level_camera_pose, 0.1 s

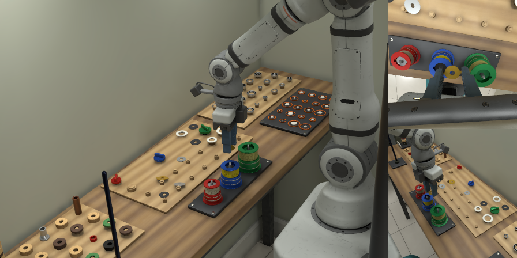R 33 880 1432, -1 100 1, 37 0 93, 31. Camera 994, -3 50 87, 100 7 0
R508720608499600501537500593031

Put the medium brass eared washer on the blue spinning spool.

R508722602500600500554500584028
